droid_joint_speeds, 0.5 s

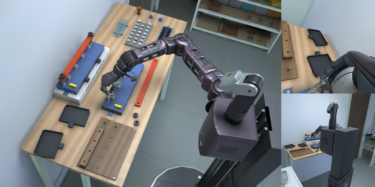R joints 86 61 -87 100 84 -50 11, 548 -213 139, 2 7 -100, 87 50 5, 6, tips 12 30 104, 20 48 106, 4 47 105, -9 36 47, -18 35 43. Torso joints 702. Base. Camera 381 614 1284, 1 -59 -80, -99 -13 8

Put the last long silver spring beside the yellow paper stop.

[-0.05, -0.01, -0.01, -0.01, -0.03, 0.06, 0.00, 1.00, 0.000, 0.000, 0.000, 0.000, 0.000, 0.000, 0.000, 0.000, 0.000, 0.000, 0.000, 0.000, 0.000, 0.000, 0.000, 0.000, 0.000, 0.000, 0.000]
